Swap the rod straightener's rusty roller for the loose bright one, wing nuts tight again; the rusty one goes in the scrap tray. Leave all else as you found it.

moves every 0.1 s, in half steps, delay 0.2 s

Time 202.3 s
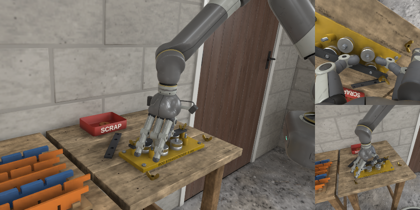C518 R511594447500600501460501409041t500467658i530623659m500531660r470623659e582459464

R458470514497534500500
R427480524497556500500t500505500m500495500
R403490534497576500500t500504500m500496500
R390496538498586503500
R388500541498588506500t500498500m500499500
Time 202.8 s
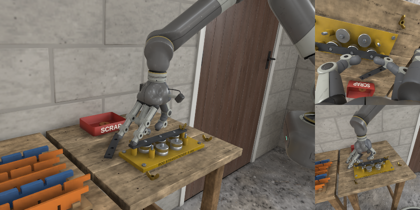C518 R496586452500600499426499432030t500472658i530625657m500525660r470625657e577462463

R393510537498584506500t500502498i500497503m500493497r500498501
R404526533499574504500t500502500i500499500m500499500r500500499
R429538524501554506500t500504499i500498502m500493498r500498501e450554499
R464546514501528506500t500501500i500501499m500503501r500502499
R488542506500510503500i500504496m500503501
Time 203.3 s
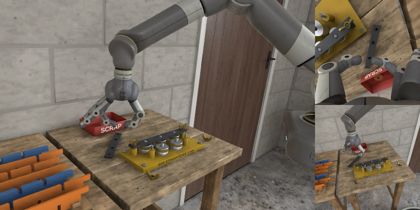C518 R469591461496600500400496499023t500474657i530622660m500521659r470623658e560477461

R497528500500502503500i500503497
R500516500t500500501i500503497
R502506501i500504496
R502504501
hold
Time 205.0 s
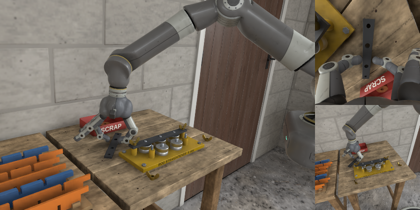C518 R467605462495600500400495503025t500474658i530622659m500523660r470624658e555484462

hold
hold
R500500500t500505500i500503497m500492500
Rm500490500
Rt500505500m500495500
Rt500500499m500499499
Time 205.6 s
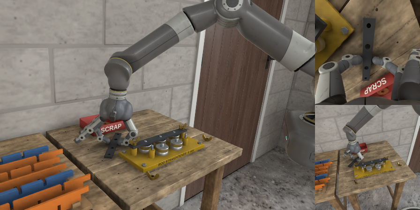C518 R467606462494600500400494503020t500476658i530622660m500520660r470624658e555485462

Rt500506496i500501499m500489494r500499501
Rt500512492i500498502m500479487r500495504
Rt500517490i500494504m500472482r500491507
Ri500493506r500492506
Rt500518490i500492506m500471482r500492506
Ri500492505m500471481r500492505
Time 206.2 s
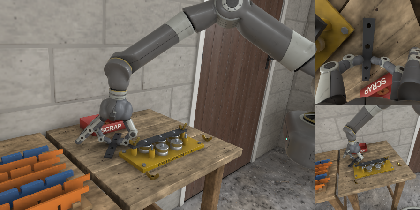C518 R467606462495600500400495503018t500477658i530616664m500519661r470617663e555485462

Ri500493505r500492505
Ri500494503r500492505
Ri500494503r500492505
Ri500497502r500492505
R500500500i500494503r500493504
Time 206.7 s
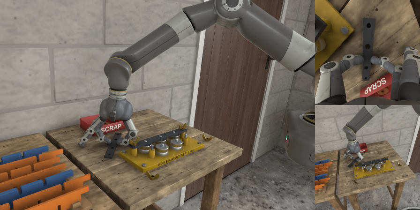C518 R467606462495600500400495503017t500477659i530604672m500518661r470604672e555485462

hold
R500498500t500518489i500497501
R500496500i500497501
R501494498i500496502
R501488498i500495502
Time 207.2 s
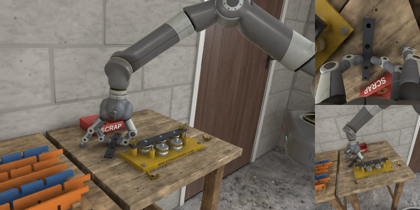C518 R467606462494600500400494503017t500477659i530600674m500518661r470600674e555484462

R500480500
R499466502
R499448502
R508430499501504498500
R522420496501510498500
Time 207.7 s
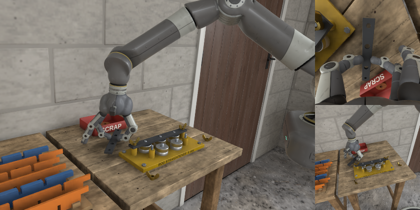C518 R467600462494600500400494503017t500477659i530595676m500518661r470598675e556482462

R546428491500520500500
R575454487498532499500
R594480485500542497500
R598492483500544497500
R599498481500544497500
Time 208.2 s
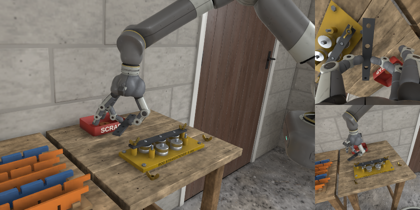C518 R483584459495600501404495527017t500477659i530595676m500518661r470598675e571464456

R599498481498544496500
R595500484498542496500
R589504485500540497500
R574510486500532497500e538476488
R554516489500524497500
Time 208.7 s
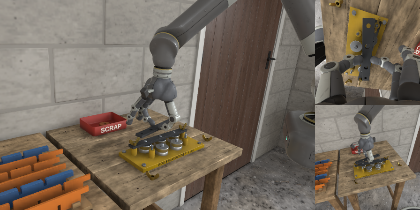C518 R509584454497600502423496564017t500477659i530595676m500518661r470598675e587451449

R530518496500514497500
R512516496
R503510500
R500506500
R500502500
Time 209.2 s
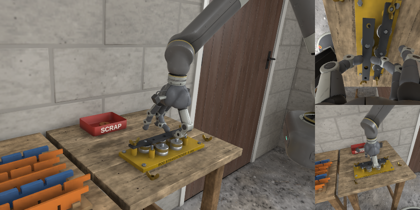C518 R517589452498600502432497573017t500477659i530595676m500518661r470598675e589450448

R500500500
hold
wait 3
R499504502499502502500
R498510503
R499512502
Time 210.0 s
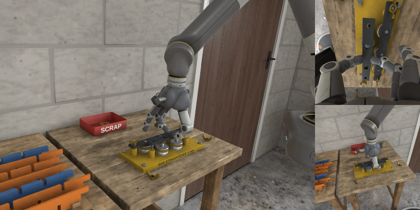C518 R517590452498600502432497573017t500477659i530595676m500518661r470598675e588450448

R500510500
R500510500
R500512500
R500510500
R500508500
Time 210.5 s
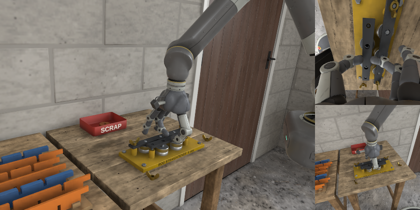C518 R517593453498600501432498573017t500477659i530595676m500518661r470598675e586452449

R500506500
R500504500
hold
hold
R502500501t500514491m500478487r500499500
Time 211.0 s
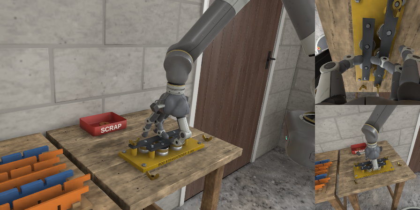C518 R517596453498600502432497573017t500477659i530595676m500518661r470598675e584453450

Rt500505497m500492496
Rt500499500m500501500r500501500
Rt500498500m500502500r500501500
Rt500496500m500504500
Rt500494500i500505497m500507500r500504497
Rt500497500i500516491m500505500r500514491
Rt500499499i500517491m500503499r500516490
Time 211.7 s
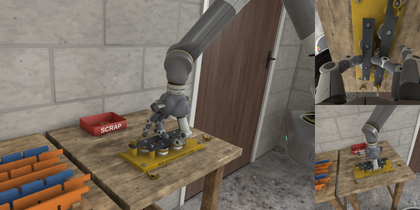C518 R517596453498600502432497573022t500475659i530595676m500521661r470598675e584453450

Rt500501499i500520487r500516489
Ri500515489r500513491
Ri500511492r500510492
R500496500r500506495
R500492500i500503498r500502498
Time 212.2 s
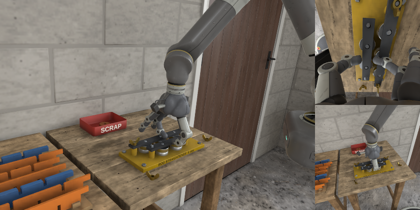C518 R517596453498600502432497573028t500473658i530620661m500524660r470620661e584453450

R500484500r500505496
R503478502t500496500m500504500
R525474520498494499500t500494500m500506500r500503497
R550476540498486499500m500505500
R572482561498482499500t500497500
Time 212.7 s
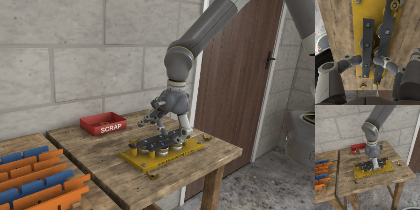C518 R518592454498600501431497573031t500472658i530623658m500526660r470624657e589450449

R587492574500478497500i500502498
R594498578500476497500
R594502578500476497500
R589506572500476497500
R580510566500478497500
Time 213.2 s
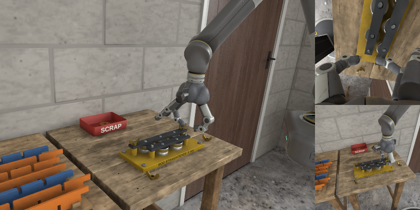C518 R540589472499600500418499558039t500468658i530623659m500530660r470625657e604445453

R559522549501486498500
R536530533501490498500
R517526514
R505516503
R500510500
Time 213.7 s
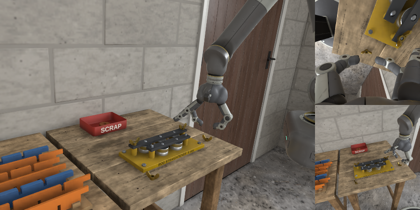C518 R557594486500600500410500544039t500468658i530623659m500530660r470625657e607445458

hold
R500502500
R500502500
hold
hold
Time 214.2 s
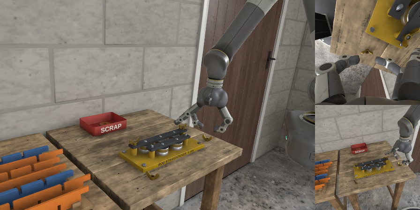C518 R557596486500600500410500544039t500468658i530623659m500530660r470625657e606446459

hold
hold
R500490500500512500500
R500482500500526500500
R500482500500544500500
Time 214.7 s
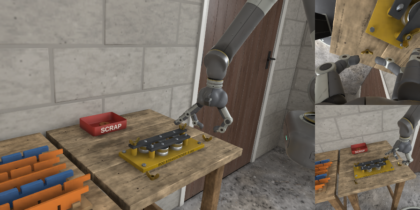C518 R557595486500600500412500548039t500468658i530623659m500530660r470625657e607446458

R500488500500560500500
R500494500500568500500
R500498500500570500500
R500500500500570500500
R500500500500570500500
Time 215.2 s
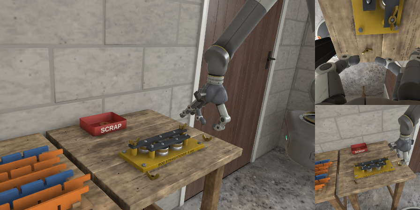C518 R557593486500600500452500587039t500468658i530623659m500530660r470625657e607444454

R500500500500568500500
R500500500500568500500
R502500501500570500500
R500500500500570500500
R500500500500568500500
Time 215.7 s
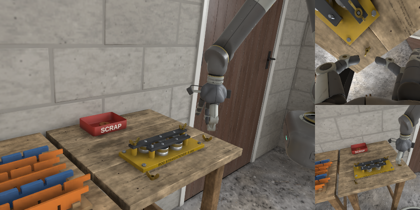C518 R557593486500600500518500598039t500468658i530623659m500530660r470625657e605444452

R500500500500568500500e498500496
R500500500500570500500
R500500500500570500500
R501500498501568498500
R501500498501568498500
